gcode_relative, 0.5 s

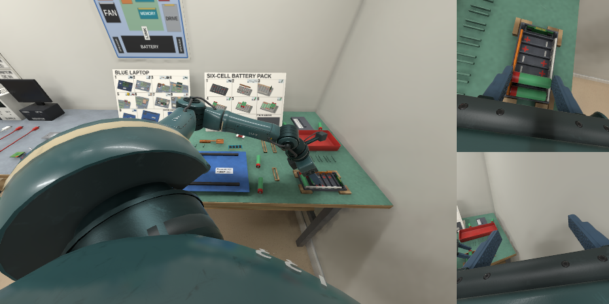R 431 -263 435, 93 35 -11, 37 -89 28, 110. L 548 170 52, 49 -41 -77, -62 -78 2, 64. Base. Head 53 42. Camera 79 67 489, 44 59 -67, 80 -60 0

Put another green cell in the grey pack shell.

T2 G91 G1 X-0.4 Y-0.4 Z-12.3 A0.0 B0.0 C0.0 S53.1
